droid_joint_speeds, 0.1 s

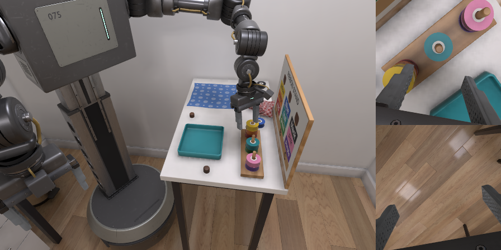R joints 111 44 -114 113 -76 10 157, 484 -315 1048, 0 0 -100, 0 100 0, 110. L joints 82 42 -96 92 -69 -13 -61, 575 307 916, 18 -5 -98, -32 -95 -1, 64. Torso joints 807. Base. Camera 878 -301 1451, -55 54 -63, 73 68 -6

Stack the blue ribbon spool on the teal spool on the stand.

[0.00, 0.00, 0.00, 0.00, 0.00, 0.00, 0.01, 0.00, -0.12, 0.36, 0.07, 0.43, 0.09, -0.40, 0.61, 0.42, 0.000, 0.000, 0.000, 0.00]
